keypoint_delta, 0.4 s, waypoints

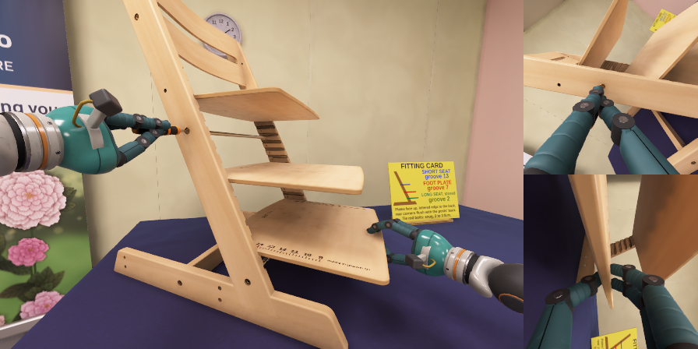R 281 212 508, -51 -2 86, 2 -100 -1, 3, tips 0 -16 145, 12 5 145, -12 5 145. L -176 -14 373, 39 -6 92, 50 85 -16, 0, tips 0 -15 147, 12 -19 157, -12 -39 157. Base. Head -4 8. Camera 363, 0 13 99, 100 0 0

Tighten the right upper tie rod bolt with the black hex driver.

R501499501500497499499506499t500530483i500477487m500477487 L495504507489498505499494499t500459457i500502500m500565482 B500500500
